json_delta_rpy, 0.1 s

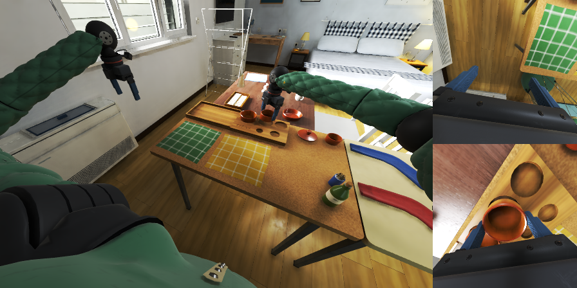R 900 131 76, 0 0 -100, -57 -82 0, 82. L 487 694 239, 0 0 -100, 0 -100 0, 110. Base. Camera 134 48 527, 63 35 -69, 48 -88 0

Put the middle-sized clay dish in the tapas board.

{"right": {"position": {"x": 0.4, "y": -0.4, "z": -1.2}, "grip": 0.66}, "left": {"position": {"x": -0.1, "y": -0.4, "z": 0.3}}}
